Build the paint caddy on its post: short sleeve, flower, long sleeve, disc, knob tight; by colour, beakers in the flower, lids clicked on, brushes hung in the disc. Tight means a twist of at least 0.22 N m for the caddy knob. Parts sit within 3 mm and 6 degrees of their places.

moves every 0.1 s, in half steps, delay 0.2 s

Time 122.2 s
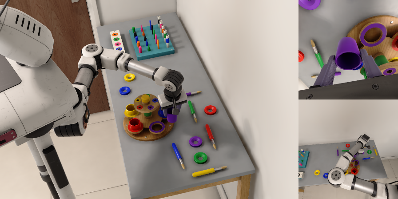C542 R493807563492596525406501466049e419745591

R445516502498488500500
R466514523
R485508522
hold
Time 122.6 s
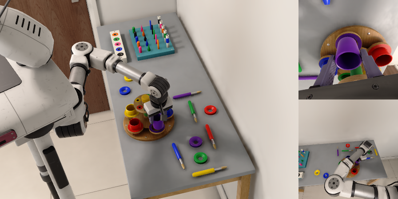C542 R479810560489597523410501456049e408742592

hold
hold
R502512500502500500500
R502524498
R502534498502500500500
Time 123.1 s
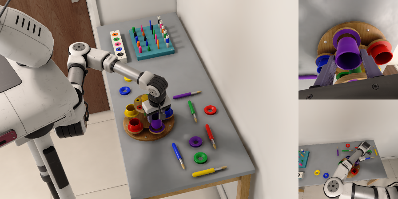C542 R478811562489597523410500456049e405742592

R500536500
R500532500
R500526500500500500512
R500514500
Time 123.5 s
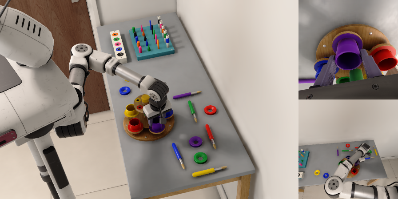C542 R478817562488596525410501455049e407744592

hold
hold
hold
hold
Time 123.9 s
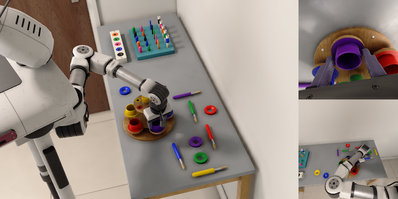C542 R478821562488596525410500455061e407746592

R500482500
R502464500
R514452502498504500500
R531452507496510499500
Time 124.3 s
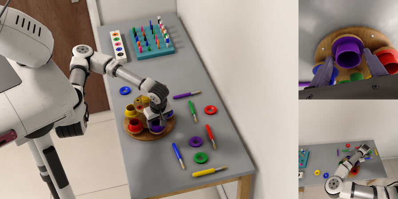C542 R478819562488596524410500455061e407745592

R557460512494522497500
R578470517492530497515e536502499
R586478518490534497500
R584486522490536497500
